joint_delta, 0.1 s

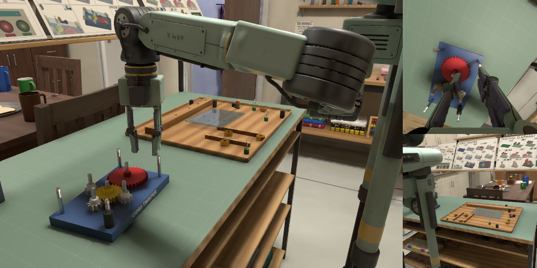R joints -98 107 78 109 70 96 50, 569 291 114, 0 1 -100, -90 -44 0, 35. Torso joints 600. Base. Camera 166 795 384, 43 -83 -36, -88 -47 0

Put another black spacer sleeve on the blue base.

R535516493541474480387500
